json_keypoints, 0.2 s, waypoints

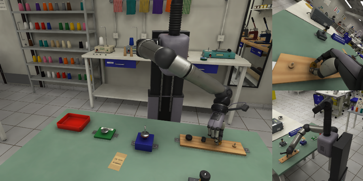R 479 150 30, 20 16 -97, 71 -70 3, 9, tips 13 24 105, 13 54 106, 5 37 58, -8 35 52. Base. Camera 1029 -161 501, -91 -5 -42, -5 100 0
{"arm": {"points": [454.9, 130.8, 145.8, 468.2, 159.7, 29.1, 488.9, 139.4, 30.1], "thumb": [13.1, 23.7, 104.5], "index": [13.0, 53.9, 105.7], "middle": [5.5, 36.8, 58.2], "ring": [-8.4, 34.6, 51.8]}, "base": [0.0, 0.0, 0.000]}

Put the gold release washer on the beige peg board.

{"arm": {"points": [454.5, 131.0, 145.5, 471.0, 156.6, 29.0, 485.3, 142.6, 29.7], "thumb": [13.3, 26.8, 104.0], "index": [13.3, 50.7, 105.3], "middle": [5.4, 36.7, 58.9], "ring": [-8.3, 34.6, 51.7]}, "base": [0.0, -0.1, 0.000]}
